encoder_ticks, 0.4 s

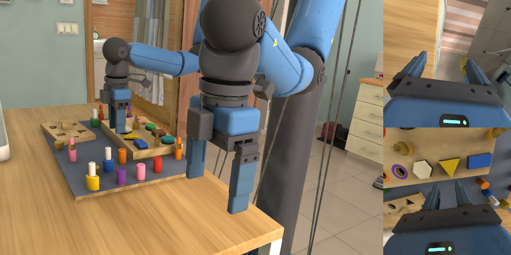R joints -8 5 96 -1 -102 6, 451 -175 84, 0 0 -100, -4 100 0, 38. L joints 23 21 91 1 -113 -23, 505 385 185, 0 0 -100, 0 100 0, 94. Torso joints 793. Base. Camera 761 705 409, -52 -79 -32, -85 53 7
1952,2103,3145,2042,887,2119,38,2314,2289,3081,2056,767,1786,94,793,0,0,2048

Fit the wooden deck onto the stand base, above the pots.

2086,2178,3049,2037,912,1958,25,2313,2289,3080,2055,767,1786,94,793,0,0,2048
